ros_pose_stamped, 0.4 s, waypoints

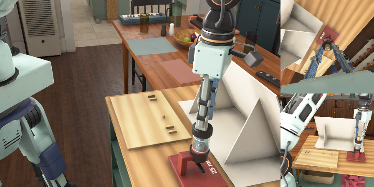R 625 124 187, 0 0 -100, 6 -100 0, 37. Base. Camera 769 -431 566, -43 75 -50, 87 50 1
pose: {position: {x: 0.6249, y: 0.1236, z: 0.1867}, orientation: {x: 1.000, y: 0.028, z: -0.002, w: 0.001}}
gripper: {position: 0.0372}
base: {forward: 0.0000, left: 0.0000, turn_left: 0.000}

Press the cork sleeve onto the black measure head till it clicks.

pose: {position: {x: 0.6246, y: 0.1233, z: 0.1984}, orientation: {x: 1.000, y: 0.028, z: -0.003, w: 0.001}}
gripper: {position: 0.0417}
